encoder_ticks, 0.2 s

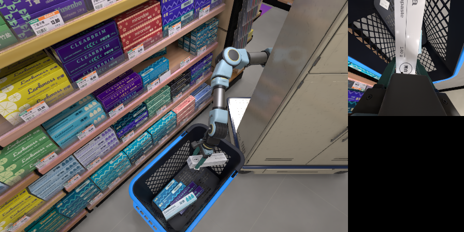R joints -12 75 65 80 -93 57 -101, 695 367 414, 35 20 -91, -29 95 10, 49. Torso joints 243. Camera 792 799 1402, 1 -59 -81, -100 0 -1
1916,2901,2787,2955,994,2693,902,49,243

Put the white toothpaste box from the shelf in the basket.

1912,2947,2796,2953,912,2656,849,46,243
